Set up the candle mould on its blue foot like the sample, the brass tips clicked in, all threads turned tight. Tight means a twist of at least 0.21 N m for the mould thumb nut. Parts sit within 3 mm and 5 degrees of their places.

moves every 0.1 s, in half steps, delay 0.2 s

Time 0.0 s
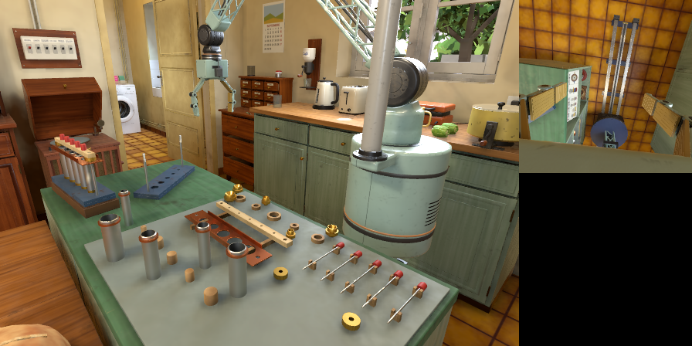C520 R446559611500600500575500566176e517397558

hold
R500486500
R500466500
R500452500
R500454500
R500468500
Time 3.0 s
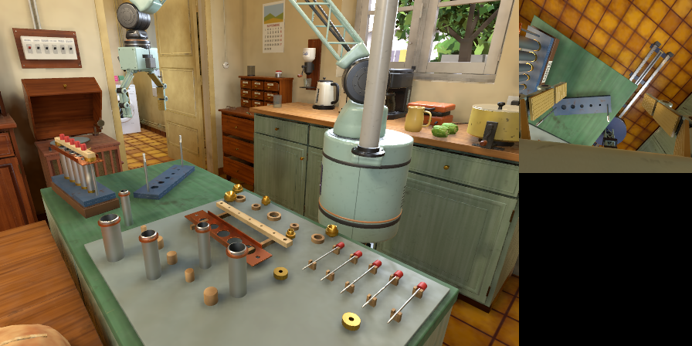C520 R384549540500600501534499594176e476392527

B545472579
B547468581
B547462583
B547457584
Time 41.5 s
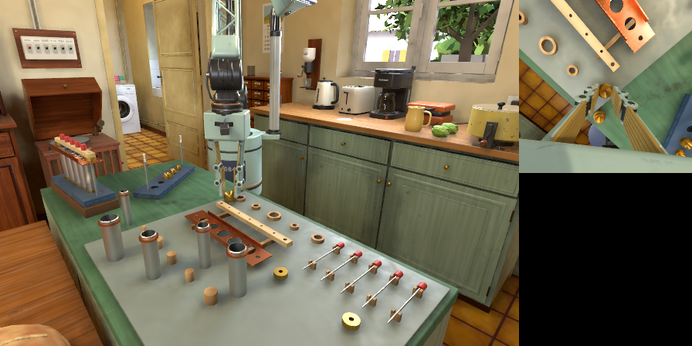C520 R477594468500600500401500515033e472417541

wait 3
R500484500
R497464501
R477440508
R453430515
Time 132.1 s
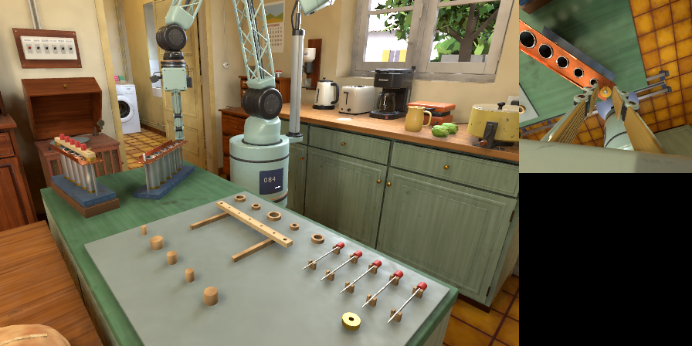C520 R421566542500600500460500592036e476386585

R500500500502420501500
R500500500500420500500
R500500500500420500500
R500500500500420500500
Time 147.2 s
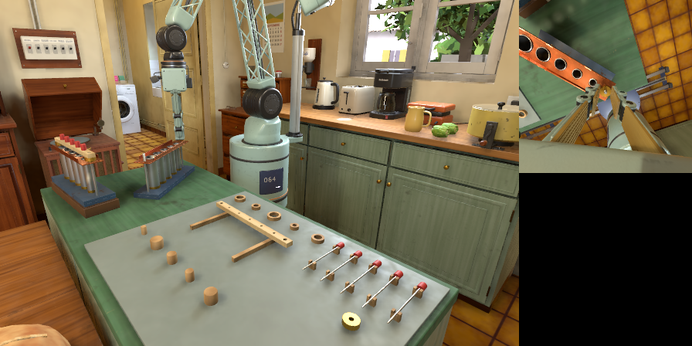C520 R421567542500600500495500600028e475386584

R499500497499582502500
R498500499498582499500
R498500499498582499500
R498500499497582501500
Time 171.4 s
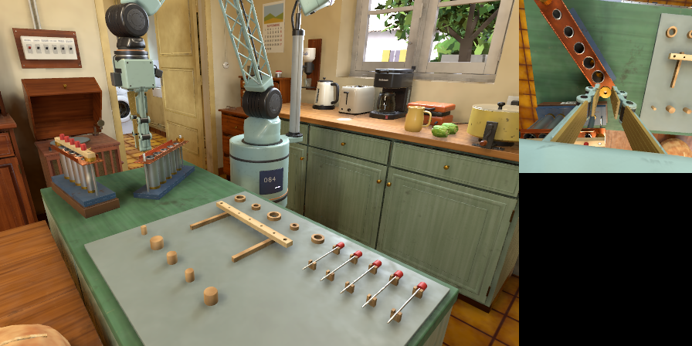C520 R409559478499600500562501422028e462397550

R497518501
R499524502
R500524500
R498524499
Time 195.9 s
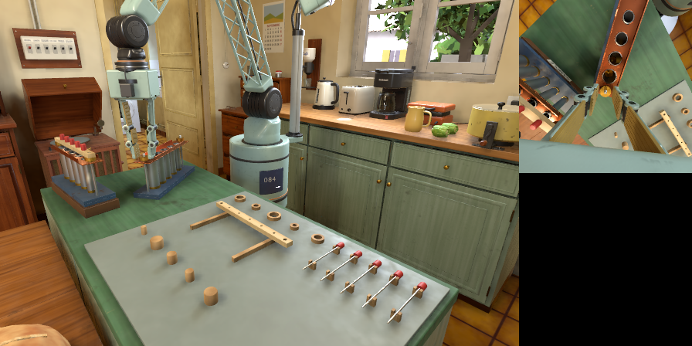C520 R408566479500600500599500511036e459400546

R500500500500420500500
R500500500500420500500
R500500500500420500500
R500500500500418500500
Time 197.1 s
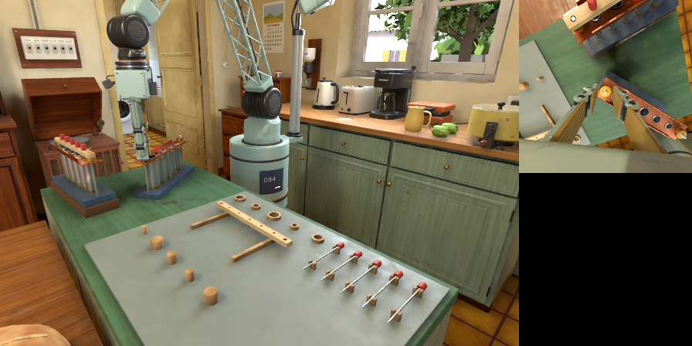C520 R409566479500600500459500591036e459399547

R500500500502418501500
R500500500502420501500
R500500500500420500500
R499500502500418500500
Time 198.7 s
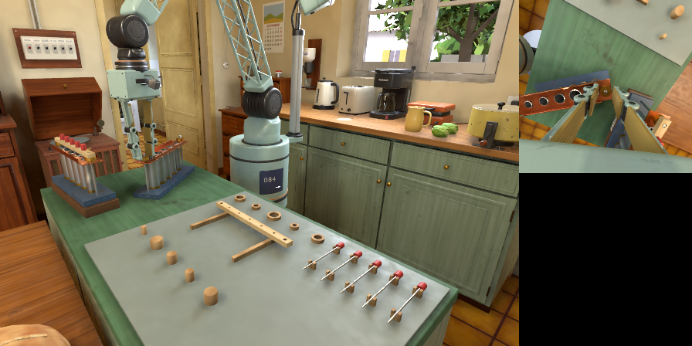C520 R409566479500600500463500407036e459399547

R500500500500418500500
R500502500500418500500
R500502500500420500500
R500502500500420500500
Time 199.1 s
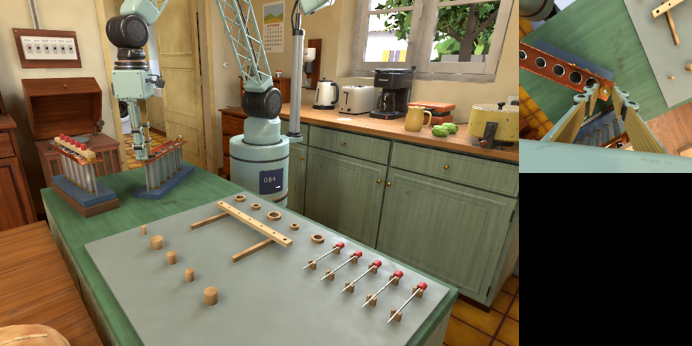C520 R409566479500600500523500403036e459400546

R500502500500424500500
R500502500500452500500
hold
hold
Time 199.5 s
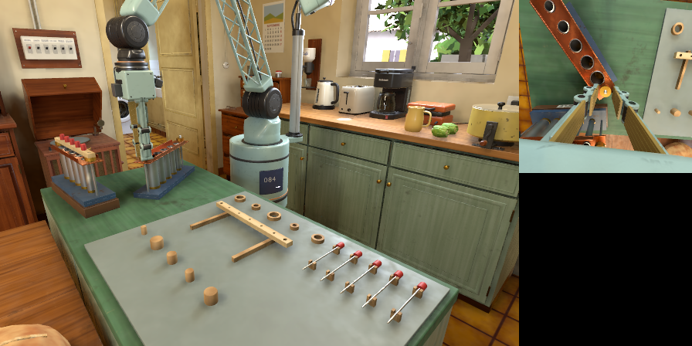C520 R409567479500600500568500426036e459400546

R500500500500500500488
hold
hold
hold
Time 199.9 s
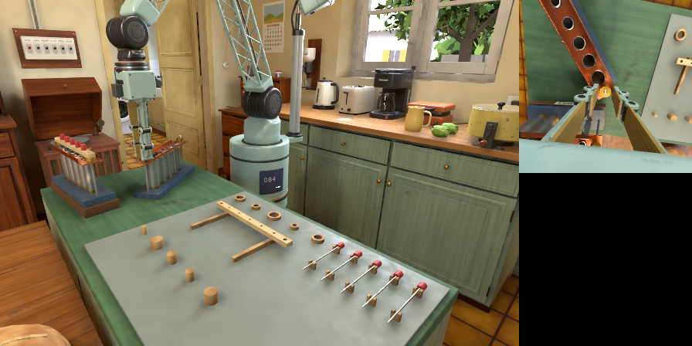C520 R409567479500600500568500427029e459400546

hold
R500500500500502500493
R500500500500502500504
hold
hold
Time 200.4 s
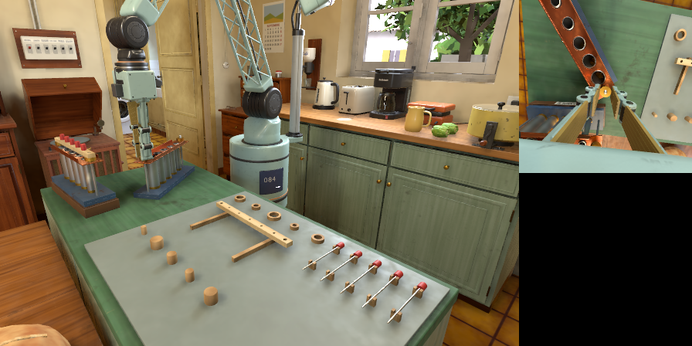C520 R409567479500600500567500426028e459400546

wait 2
R500500500500532500500
R500500500500566500500
R500500500500582500500
R500500500500582500500
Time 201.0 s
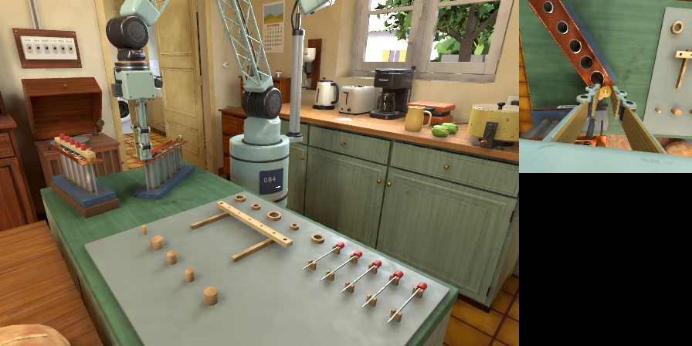C520 R409567479500600500548500412028e459400546

R500500500500580500500
R500500500500580500500
R500500500500582500500
R499500502500582500500
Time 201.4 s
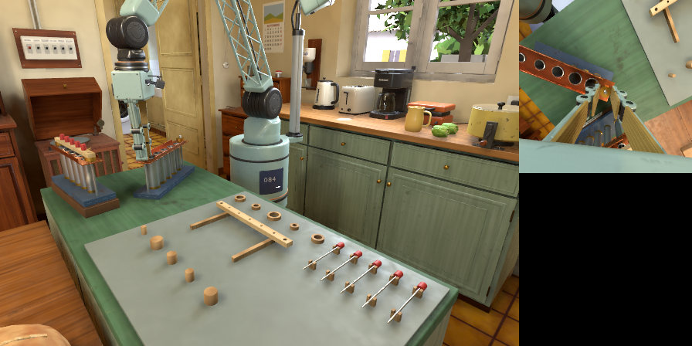C520 R409567479500600500490500401028e459400546

R499500502500582500500
R499500502500580500500
R500500500500580500500
R500500500500582500500
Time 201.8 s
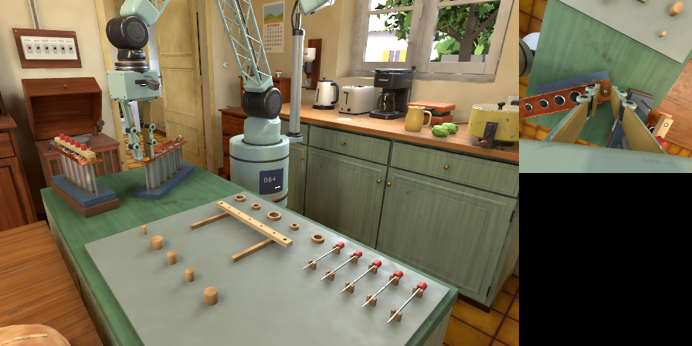C520 R409567478500600500435500424028e459400546

R499500502500582500500
R499500502500580500500
R499500502500580500500
R500500500502582501500
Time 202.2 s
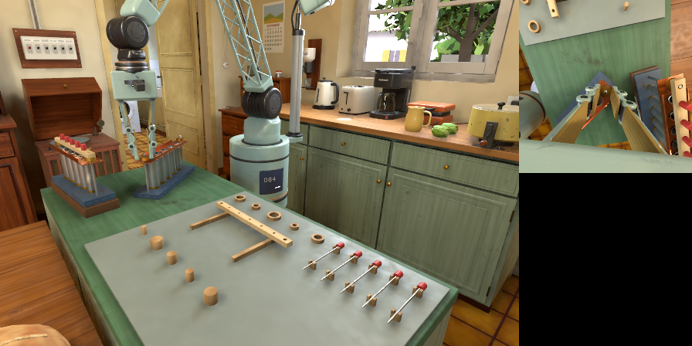C520 R409567478500600499403500474028e459400546

R500500500502582501500
R500500500500580500500
R499500502498580499500
R499500502498582499500
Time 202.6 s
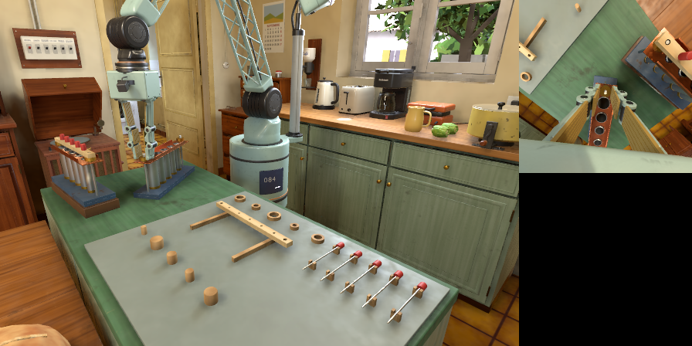C520 R409567479500600500406500534028e459400546

R500500500500582500500
R500500500503582499500
R500500500501580498500
R500500500500580500500
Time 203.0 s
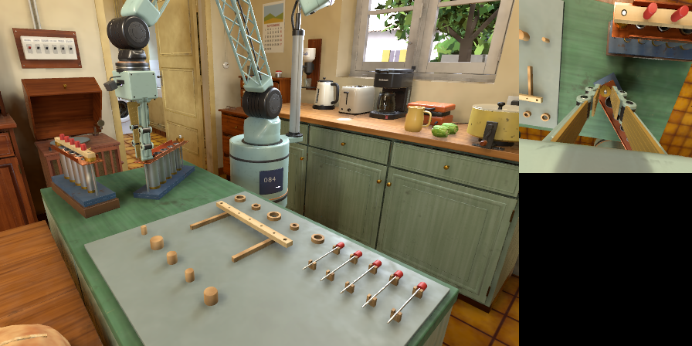C520 R409567479500600500442500581028e459400546

R500500500499582502500
R500500500500582500500
R499500502500580500500
R499500502500580500500
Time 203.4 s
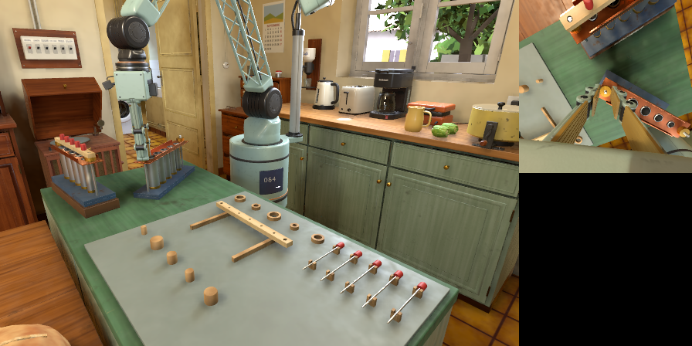C520 R409567479500600500498500600028e459400546

R499500502500580500500
R500500500500582500500
R500500500500582500500
R499500502500580500500
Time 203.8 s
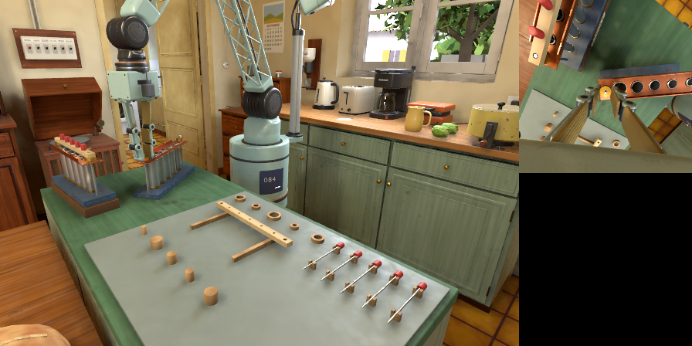C520 R409567478500600500555500583028e459400546

R499500502500580500500
R499500502500582500500
R500500500500582500500
R499500502500580500500
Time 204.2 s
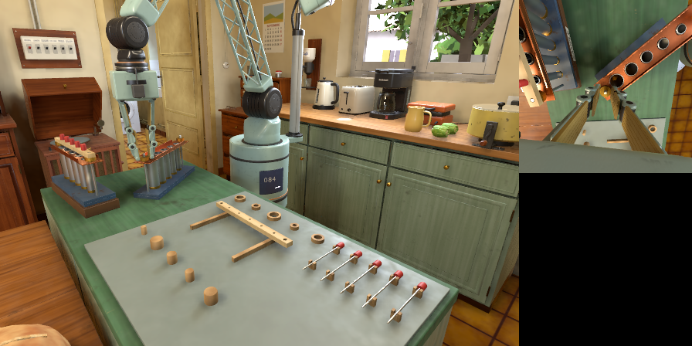C520 R409567478500600500593500537028e459400546

R499500502500582500500
R499500502500582500500
R500500500500576500510
R500500500500546500508
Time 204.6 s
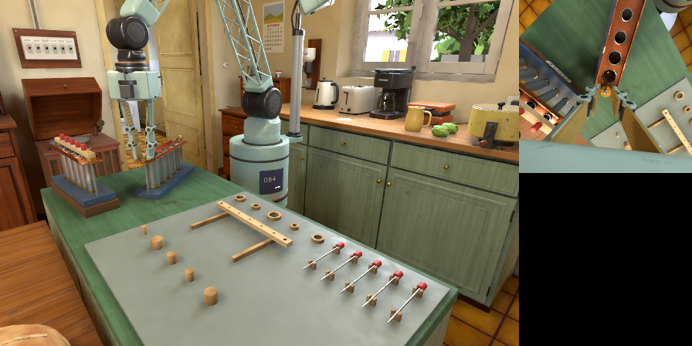C520 R408567478500600500597500478028e459400546

R500500500500516500500
hold
R502500501500494500500
R500498500500466500500
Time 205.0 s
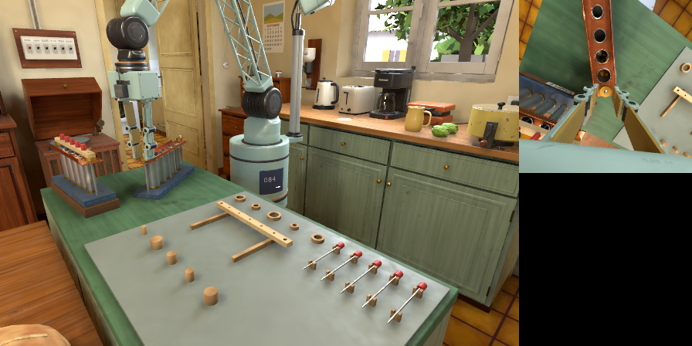C520 R408567479500600500591500458036e459400546

R500496500500434500500
R500496500500420500500
R500498500500418500500
R499500502500416500500
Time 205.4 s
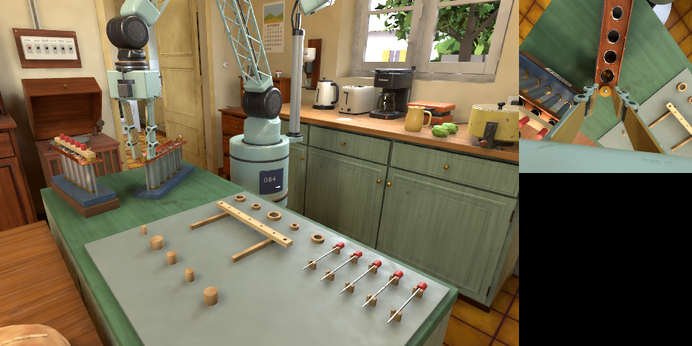C520 R409566478500600500600500496036e459399547

R500500500500416500500
R500500500500418500500
R500500500500418500500
R500500500500416500500
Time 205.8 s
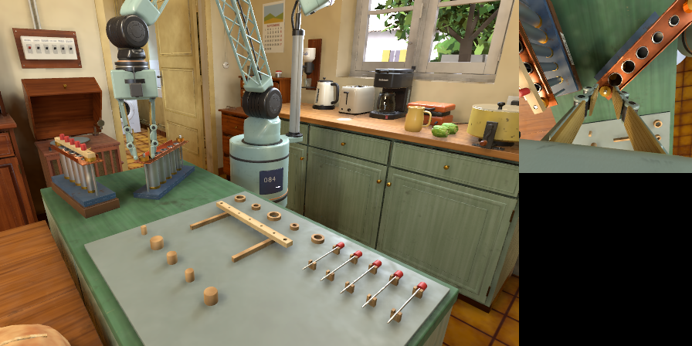C520 R409566479500600500584500555036e459399547

R500500500500418500500
R500500500500418500500
R500500500500418500500
R500500500500418500500
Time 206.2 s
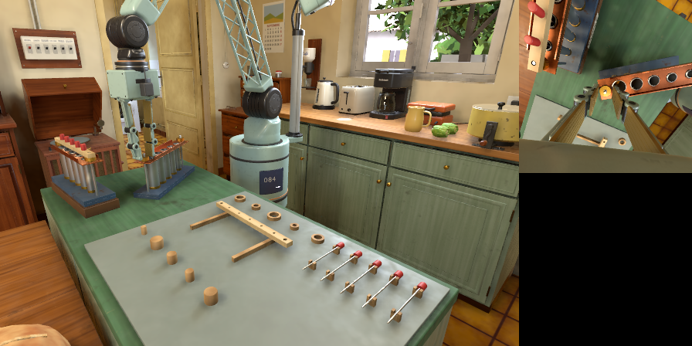C520 R409566479500600500537500593036e459399547

R500500500500418500500
R500500500500418500500
R500500500500416500500
R500500500500416500500
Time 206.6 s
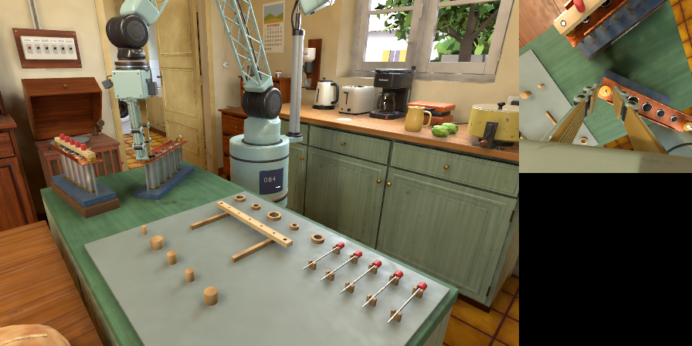C520 R409566479500600500469500595036e459399547

R500500500500418500500
R500500500500418500500
R500500500500418500500
R500500500500418500500
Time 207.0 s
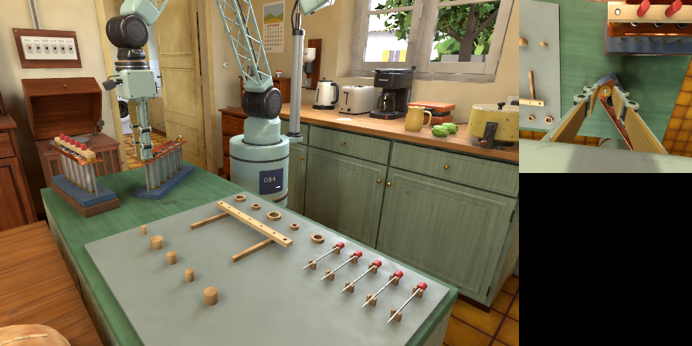C520 R409566479500600500425500566036e459400547

R500500500500418500500
R500500500500418500500
R500500500500418500500
R500500500500418500500
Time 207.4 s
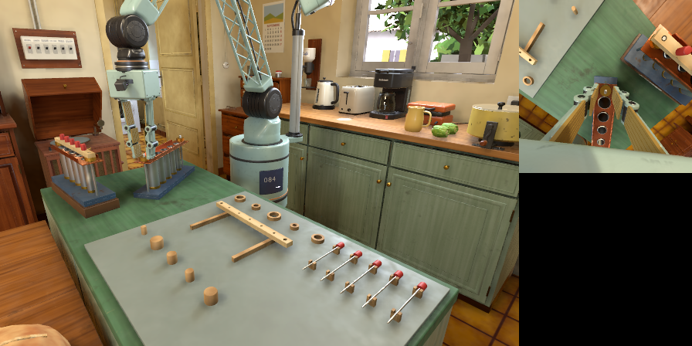C520 R409566479500600500400500502036e459400546

R500502500500416500500
R500502500500416500500
R500502500500418500500
R500502500500418500500
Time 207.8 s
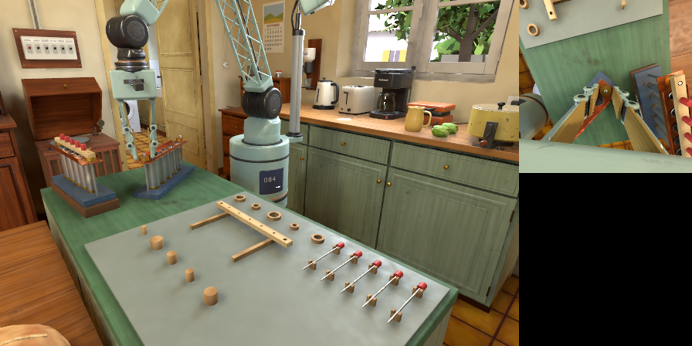C520 R409567479500600500413500450036e459400546

R500504500500430500500
R499504502500462500500
R499504502
hold
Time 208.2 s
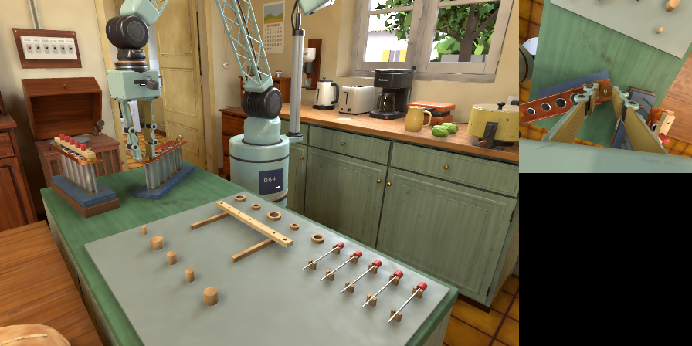C520 R409567478500600500446500416036e459400546

R500502500499502502483
R500500500
R500500500500500500500
R500500500
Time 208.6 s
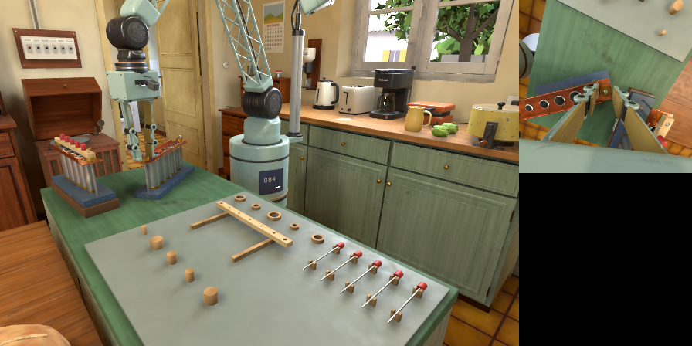C520 R409567479500600500445500416030e459400546

hold
hold
hold
hold
R500500500500534500500
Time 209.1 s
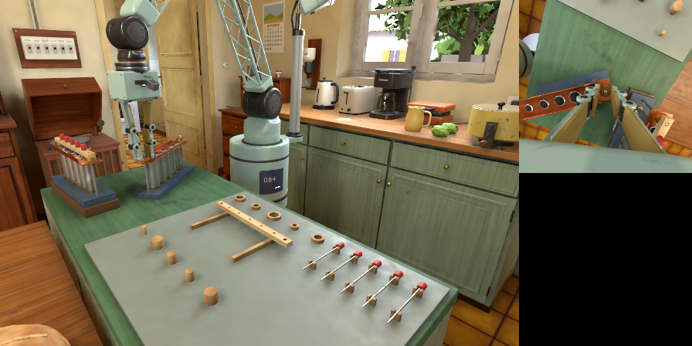C520 R408567479500600500446500416028e459400546

R500500500500568500500
R500500500500582500500
R500500500500582500500
R500500500500582500500
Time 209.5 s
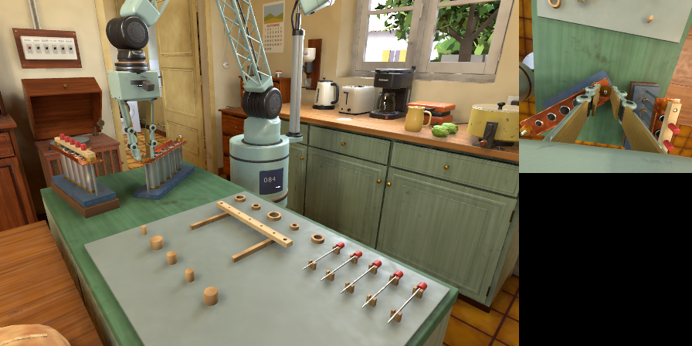C520 R408567479500600500417500444028e459400546

R500500500500584500500
R500500500500582500500
R500500500500582500500
R500500500500582500500
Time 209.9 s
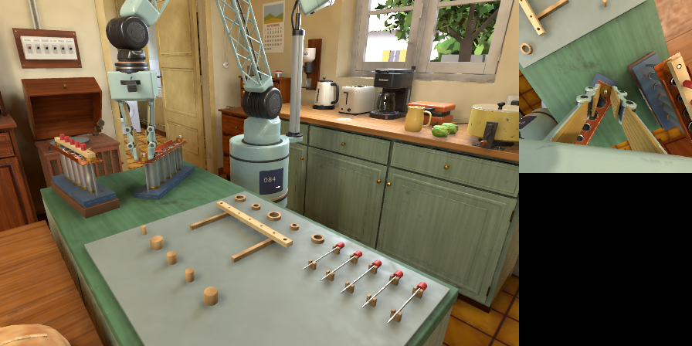C520 R409567479500600500400500501028e459400546

R500500500500582500500
R500500500500584500500
R500500500500582500500
R500500500500582500500
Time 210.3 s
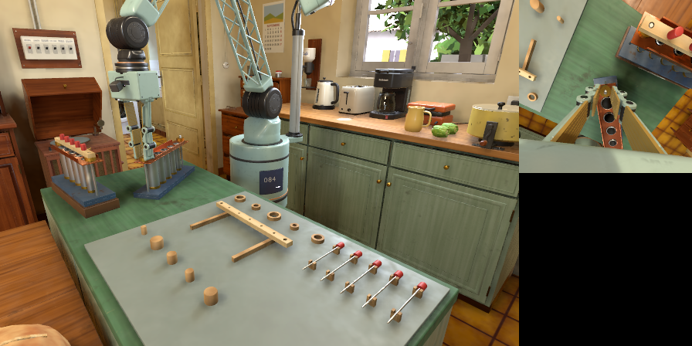C520 R409567479500600500419500559028e459400546

R500500500500582500500
R500500500500582500500
R500500500500582500500
R500500500500584500500
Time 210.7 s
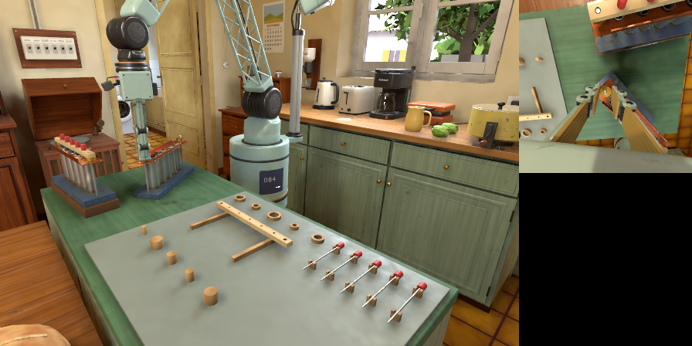C520 R409567479500600500467500594028e459400546

R500500500500584500500
R500500500500586500500
R499500502500578500500
R499500502500550500500
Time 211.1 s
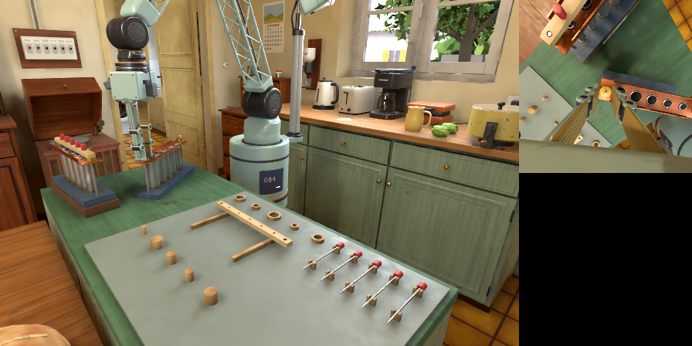C520 R409567478500600500527500596028e459400546

hold
hold
hold
R502500501500528500500
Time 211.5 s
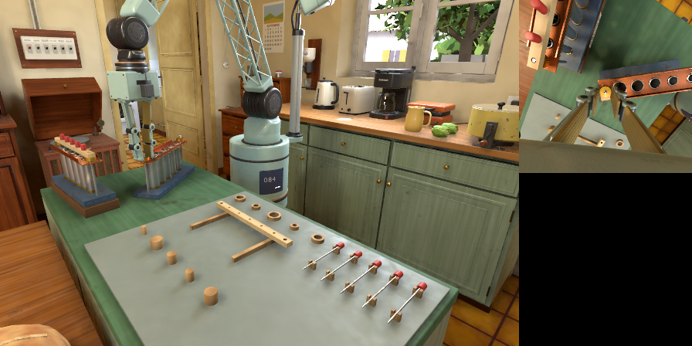C520 R408567479500600500547500588028e459400546

R502500501500554500500
R500500500500566500500
R499500502500562500500
R500500500500538500500
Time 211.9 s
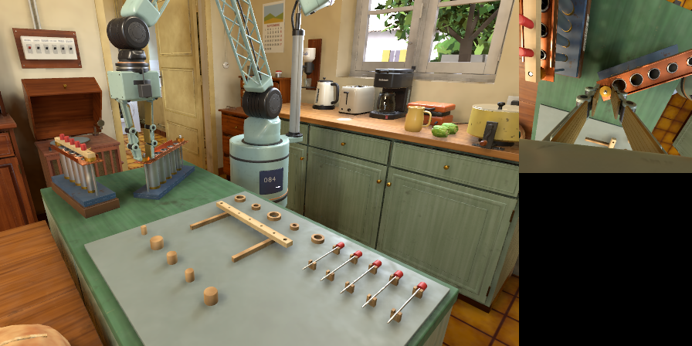C520 R408567479500600500575500566028e459400546

R500500500500516500500
hold
hold
R500500500500502500510
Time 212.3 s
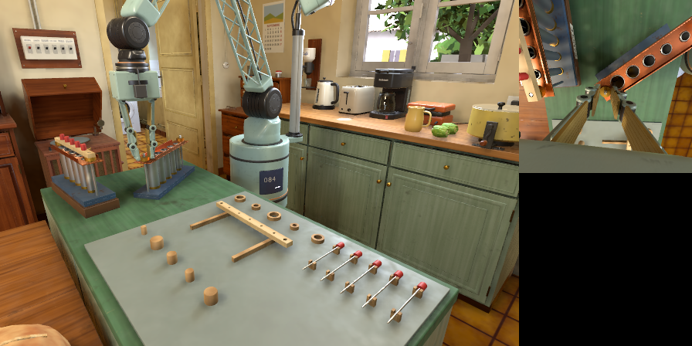C520 R408567479500600500582500558028e459400546

R500500500500502500509
hold
hold
hold
hold
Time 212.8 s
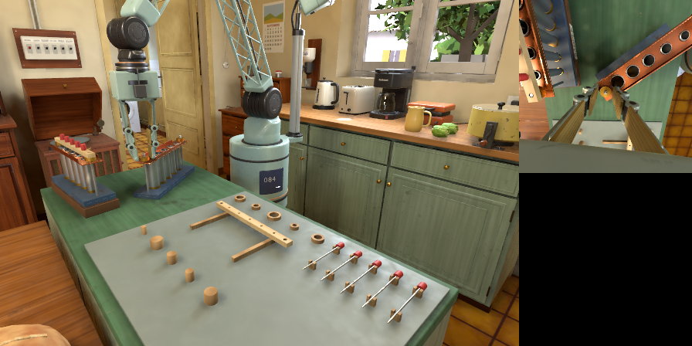C520 R408567479500600500582500557037e459400546

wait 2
R500474500
R501452503500496500503
R506448518500478500500
R506464533500458500500
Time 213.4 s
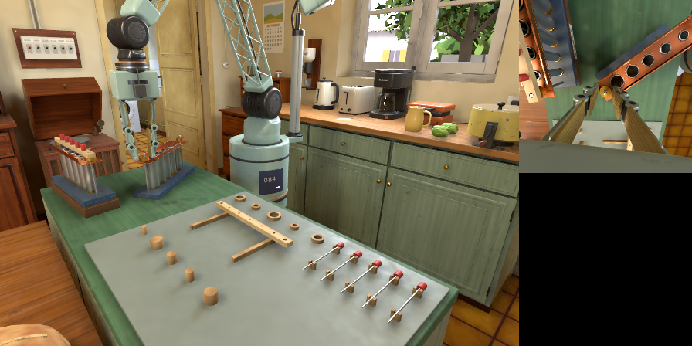C520 R408564479500600500582500557037e461398549

R508482544501442498500
R510494550501436498500
R509504547502436501500
R510502550502436501500
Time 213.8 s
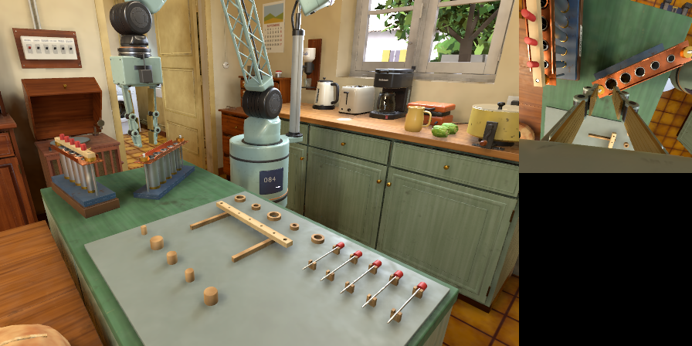C520 R410557486500600499559501581037e465394557

R509502547502434501500
R508502549503434499500
R510502550503436499500
R510502550502436501500
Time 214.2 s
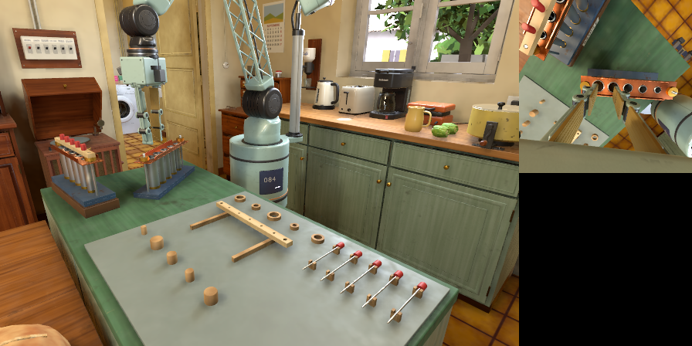C520 R412558496500600499515501599040e467392563

R511504548502434501500
R510500550502434501500
R508502549503436499500
R510502550503436499500
